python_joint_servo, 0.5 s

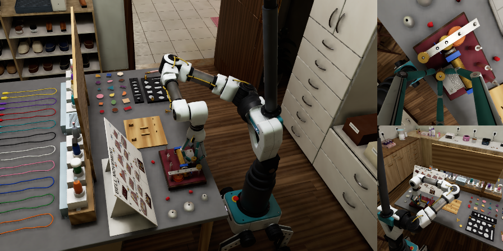R joints 121 30 -92 120 -73 89 -28, 393 -12 68, -1 0 -100, 46 -89 -1, 29, tips 0 -21 199, 18 10 199, -18 10 199. Torso joints 174. Base. Camera 758 982 1228, -23 -71 -67, -96 26 6
arm.servo_j([2.112, 0.521, -1.602, 2.096, -1.278, 1.545, -0.483])
arm.gripper.move(0.029)
arm.move_thumb(0.000, -0.021, 0.199)
arm.move_index(0.018, 0.010, 0.199)
arm.move_middle(-0.018, 0.010, 0.199)
torso.move(0.174)
base.move(0.000, 0.000, 0.000)

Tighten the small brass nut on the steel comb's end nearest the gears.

arm.servo_j([2.017, 0.506, -1.500, 2.093, -1.325, 1.639, -1.644])
arm.gripper.move(0.030)
